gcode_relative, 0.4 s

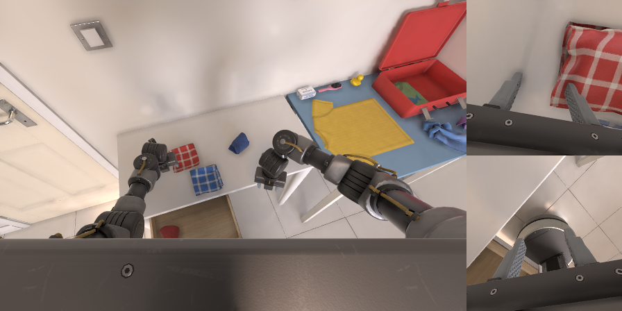R 425 -144 832, -2 -6 -100, -25 -97 6, 60. L 547 300 776, 21 6 -98, 30 -95 1, 67. Base. Head 0 60. Camera 116 -1 1625, 50 0 -87, 0 -100 0

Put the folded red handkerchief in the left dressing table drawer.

T2 G91 G1 X0.4 Y0.0 Z14.4 A0.0 B0.0 C0.0 S66.5
